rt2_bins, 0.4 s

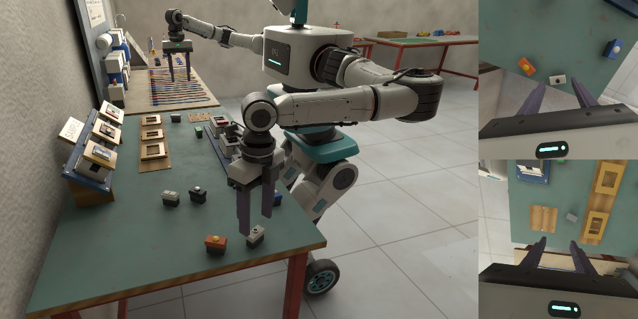R 428 -420 188, 0 0 -100, 100 -4 0, 62. L 404 487 71, 0 0 -100, -87 -49 0, 68. Base. Camera 595 950 508, -27 -83 -49, -95 32 -1

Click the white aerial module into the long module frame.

0 128 128 128 128 128 128 132 129 127 108 128 128 128 120 128 128 128
